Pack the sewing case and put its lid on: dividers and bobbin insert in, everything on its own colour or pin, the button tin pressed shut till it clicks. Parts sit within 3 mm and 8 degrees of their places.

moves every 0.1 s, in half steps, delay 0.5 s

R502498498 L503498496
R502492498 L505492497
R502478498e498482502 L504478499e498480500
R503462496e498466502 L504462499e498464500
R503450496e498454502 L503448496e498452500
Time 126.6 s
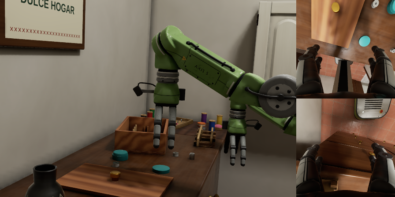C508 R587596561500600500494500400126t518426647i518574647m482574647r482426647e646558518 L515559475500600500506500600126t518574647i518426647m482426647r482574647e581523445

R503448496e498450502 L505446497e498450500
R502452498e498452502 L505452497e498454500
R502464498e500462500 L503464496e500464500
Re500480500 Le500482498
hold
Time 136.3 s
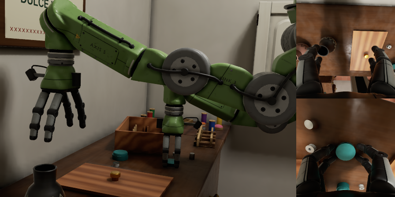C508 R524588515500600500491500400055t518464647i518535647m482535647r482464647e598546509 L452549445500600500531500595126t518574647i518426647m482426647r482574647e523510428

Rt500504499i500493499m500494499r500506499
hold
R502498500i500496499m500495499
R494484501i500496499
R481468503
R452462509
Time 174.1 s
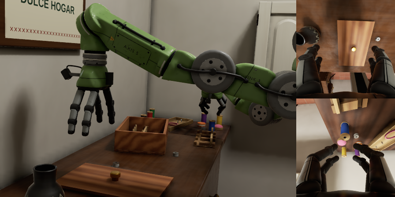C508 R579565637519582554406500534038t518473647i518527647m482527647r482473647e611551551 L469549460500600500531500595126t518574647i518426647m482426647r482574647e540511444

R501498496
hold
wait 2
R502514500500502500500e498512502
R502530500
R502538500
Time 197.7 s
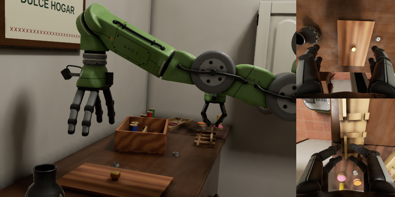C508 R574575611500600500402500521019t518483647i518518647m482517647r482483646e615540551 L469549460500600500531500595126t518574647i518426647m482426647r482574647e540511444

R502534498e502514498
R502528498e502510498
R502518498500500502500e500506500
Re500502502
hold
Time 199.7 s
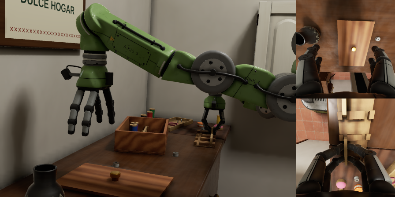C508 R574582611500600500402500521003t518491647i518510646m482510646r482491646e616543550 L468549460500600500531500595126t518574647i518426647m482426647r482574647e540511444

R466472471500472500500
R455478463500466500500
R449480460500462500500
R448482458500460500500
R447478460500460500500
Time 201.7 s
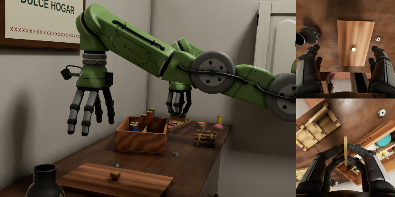C508 R532561580500600500434500425003t518491646i518510646m482510646r482491646e597523544 L468549460500600500531500595126t518574647i518426647m482426647r482574647e540511444

R471494475500462502500
R479498481502464502500
R480500483502470502500
R482504483500478502500
R475516478500488502500e483490493 Le496502501
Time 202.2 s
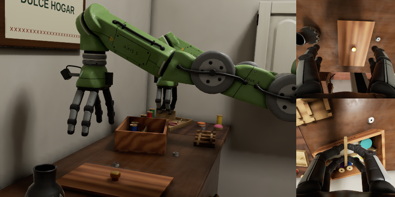C508 R520557570501600500464500407003t518491646i518510646m482510646r482491646e588517542 L468549460500600500531500595126t518574647i518426647m482426647r482574647e540511444

R471532475500494500500
R475544478
R484552485
R493548493
R499540496
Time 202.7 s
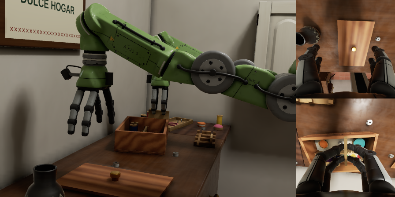C508 R513557566500600500490500401003t518491646i518510646m482510646r482491646e584516541 L468549460500600500531500595126t518574647i518426647m482426647r482574647e540511444

R502524498
hold
hold
hold
hold
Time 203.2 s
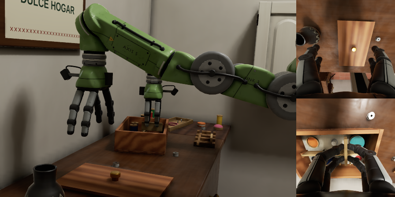C508 R508569562501600500491500400003t518491646i518510646m482510646r482491646e581519539 L468549460500600500531500595126t518574647i518426647m482426647r482574647e540511444

hold
R504498501
hold
hold
R504498501
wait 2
R504500501
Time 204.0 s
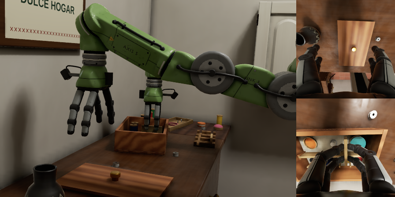C508 R508571562500600500491500400003t518491646i518510646m482510646r482491646e581522539 L468549460500600500531500595126t518574647i518426647m482426647r482574647e540511444

R510502500
R514502500
R514502500
R510506501
R504510501
R504512499
R504512499
R504512499
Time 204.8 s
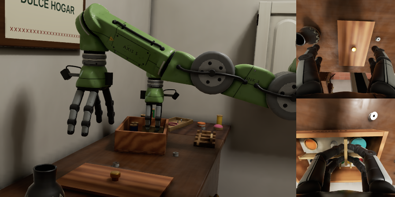C508 R509571562500600500491500400003t518491646i518510646m482510646r482491646e582523539 L468549460500600500531500595126t518574647i518426647m482426647r482574647e540511444

R504512501
R504510501
R504510501
R504510499
R502512498
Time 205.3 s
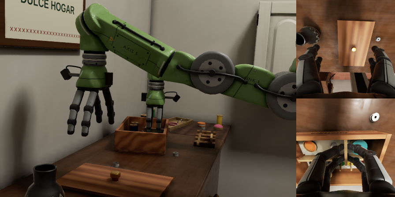C508 R510574562500600500491500400003t518491646i518510646m482510646r482491646e583524539 L468549460500600500531500595126t518574647i518426647m482426647r482574647e540511444

R502512498
R504510501
R504510501
R504510499
R502510498
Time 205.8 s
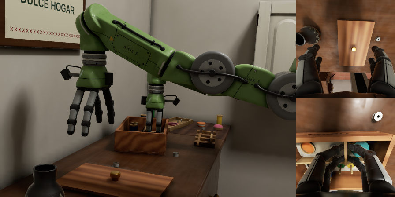C508 R510577562500600500491500400003t518491646i518510646m482510646r482491646e583526539 L468549460500600500531500595126t518574647i518426647m482426647r482574647e540511444

R504508499
hold
hold
Rt500510495i500485493m500485493r500513494
Rt500505498i500493497m500493497r500506498
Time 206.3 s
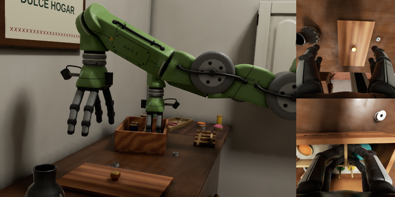C508 R510580562500600500491500400003t518491646i518510646m482510646r482491646e583528539 L468549460500600500531500595126t518574647i518426647m482426647r482574647e540511444

Rt500499500i500501500m500501500r500499500
Rt500499500
Rt500498500i500502500m500502500r500499500
Rt500498500i500502500m500502500r500498500
R502498500t500497500i500503500m500503500r500497500
Rt500498500i500502500m500503500
Rm500504500r500499500
hold
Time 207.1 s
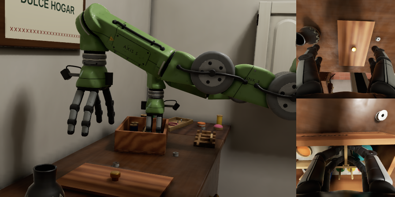C508 R510581562500600500491500400006t518490647i518512647m482511646r482489646e583528539 L468549460500600500531500595126t518574647i518426647m482426647r482574647e540511444

hold
R504484499
R504464499m500503501
R507442505t500499500m500501501
R514430512m500499501r500499500
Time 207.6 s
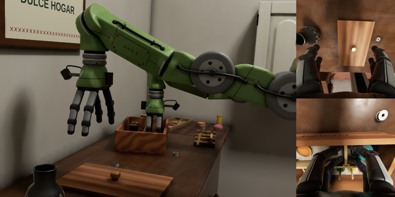C508 R510581562500600500491500400011t518487647i518514646m482513646r482486646e583528539 L468549460500600500531500595126t518574647i518426647m482426647r482574647e540511444

R523428524
R533436533t500498500i500501500m500499500r500498500
R545452547t500493500i500507500m500506500r500493500
R558470559t500488500i500512500m500512500r500488500
R566490571t500486500i500514500m500514500r500486500
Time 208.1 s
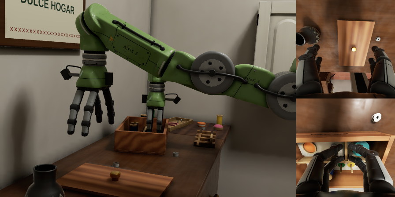C508 R510573563500600500491500400012t518486647i518514646m482516646r482486646e583525539 L468549460500600500531500595126t518574647i518426647m482426647r482574647e540511444

R571506578
R573516580
R575522580t500499500
R573522580
R573522580
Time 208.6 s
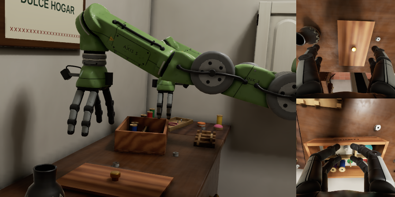C508 R519561572499600500491500400024t518479647i518520646m482520647r482481646e589518543 L468549460500600500531500595126t518574647i518426647m482426647r482574647e540511444

R573520580
R573522578
R573522578
R573522578
R572520576
